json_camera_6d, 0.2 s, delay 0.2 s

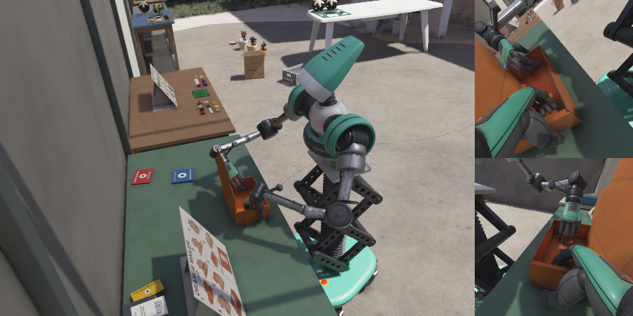R 34 132 1838, 60 69 41, 16 39 -90, 47, tips 15 16 124, 21 78 125, 4 78 125, -12 78 121, -27 81 109. L 95 257 1667, 15 86 49, 31 42 -85, 45, tips 15 -17 125, 21 -78 126, 4 -77 125, -13 -78 121, -28 -80 109. Base. Camera 1122, -8 -85 -53
{"right": {"position": [0.034, 0.132, 1.838], "rotation": [0.782, -0.611, -0.124, 0.164, 0.393, -0.905], "gripper": 0.047, "thumb": [0.015, 0.016, 0.124], "index": [0.021, 0.078, 0.125], "middle": [0.004, 0.078, 0.125], "ring": [-0.012, 0.078, 0.121], "little": [-0.027, 0.081, 0.109]}, "left": {"position": [0.095, 0.257, 1.667], "rotation": [0.937, -0.285, 0.204, 0.314, 0.424, -0.849], "gripper": 0.045, "thumb": [0.015, -0.017, 0.125], "index": [0.021, -0.078, 0.126], "middle": [0.004, -0.077, 0.125], "ring": [-0.013, -0.078, 0.121], "little": [-0.028, -0.080, 0.109]}, "base": [0.000, 0.000, 0.000]}

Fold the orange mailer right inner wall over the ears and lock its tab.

{"right": {"position": [0.028, 0.087, 1.811], "rotation": [0.782, -0.611, -0.124, 0.164, 0.393, -0.905], "gripper": 0.076, "thumb": [0.015, -0.001, 0.124], "index": [0.021, 0.095, 0.125], "middle": [0.004, 0.095, 0.125], "ring": [-0.012, 0.095, 0.122], "little": [-0.027, 0.095, 0.106]}, "left": {"position": [0.093, 0.208, 1.639], "rotation": [0.936, -0.290, 0.201, 0.313, 0.422, -0.851], "gripper": 0.044, "thumb": [0.015, -0.018, 0.124], "index": [0.021, -0.078, 0.125], "middle": [0.004, -0.078, 0.126], "ring": [-0.013, -0.078, 0.121], "little": [-0.028, -0.080, 0.109]}, "base": [0.000, 0.000, 0.000]}
